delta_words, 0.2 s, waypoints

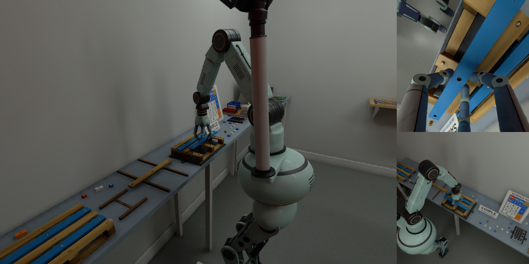R 18 542 1270, 3 100 -2, -85 3 52, 29, tips 0 -28 147, 16 13 144, -14 13 144. Base. Camera 1433, -1 37 93, 100 2 0

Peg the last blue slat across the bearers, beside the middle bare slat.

R right 3 down 4 away 2 tipaway 0 close 15t500511496i498494498m502494498 B500500500
